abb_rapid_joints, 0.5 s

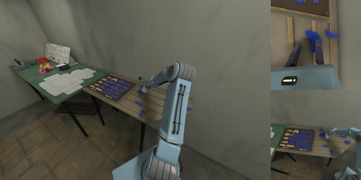R joints 49 40 26 101 67 19 25, 650 -241 86, 73 14 -66, 56 -68 48, 41. Torso joints 420. Head -26 38. Camera 18 147 620, 71 -35 -62, -44 -90 0
MoveAbsJ [48.7,40.2,26.0,100.5,66.7,18.7,25.4], vmax, fine, tool0;
g_MoveTo 41.3;
Set_torso [419.6];
Set_head [-26.1,38.0];

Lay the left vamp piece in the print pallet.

MoveAbsJ [51.3,42.8,27.5,102.8,105.1,18.9,12.2], vmax, fine, tool0;
